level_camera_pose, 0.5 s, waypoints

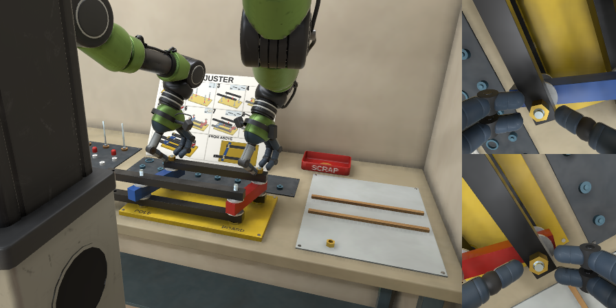R 81 400 876, 5 100 6, 67 -7 74, 28, tips 0 -23 129, 12 22 131, -12 21 131. L -149 400 945, 5 100 5, -71 7 -70, 28, tips 0 23 129, 12 -22 131, -12 -22 131. Base. Camera 496, 1 38 93, 100 -2 0
R520600469505600506567493574028t500500500i500500500m500500500 L463600486505600505429507430028t500500500i500500500m500500500 B500500500

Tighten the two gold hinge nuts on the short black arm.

R520600469497600507466493594028m500501500 L463600486498600507528507404028m500499500
